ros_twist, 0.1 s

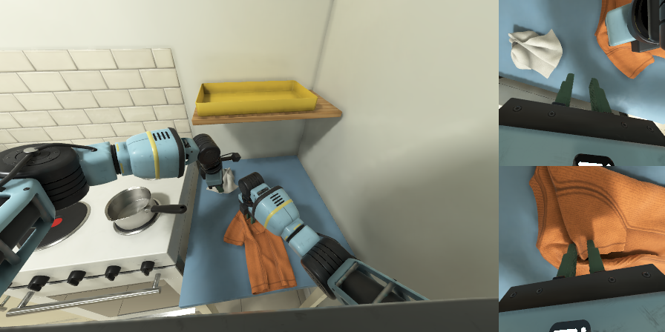R 498 -30 821, 0 0 -100, -83 -55 0, 19. L 556 86 968, 20 -9 -97, -98 -8 -20, 28. Base. Head -3 40. Camera 102 -4 1448, 76 -4 -64, -5 -100 0

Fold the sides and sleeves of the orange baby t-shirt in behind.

right_twist: {linear: {x: 0.000, y: 0.000, z: 0.053}, angular: {x: 0.00, y: 0.00, z: 0.00}}
right_gripper: {position: 0.020}
left_twist: {linear: {x: 0.000, y: 0.000, z: 0.000}, angular: {x: 0.00, y: 0.00, z: 0.00}}
left_gripper: {position: 0.028}
cmd_vel: {linear: {x: 0.000, y: 0.000}, angular: {z: 0.00}}
head: {pan: 0.00, tilt: 0.00}
